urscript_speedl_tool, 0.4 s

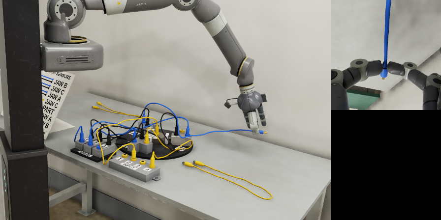R 406 538 1508, 31 95 -4, 22 -3 98, 6, tips 0 -17 158, 30 100 174, 0 12 160, -30 99 174. Base. Camera 636, 2 30 96, 100 -6 0

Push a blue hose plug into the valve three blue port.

speedl(in_tool([-0.004, 0.000, -0.011, 0.00, 0.00, 0.00]), a=5)
rq_move(255)
set_thumb([0.000, 0.000, 0.000])
set_index([0.000, 0.000, 0.000])
set_middle([0.000, 0.000, 0.000])
set_ring([0.000, -0.007, 0.003])
set_base([0.000, 0.000, 0.000])
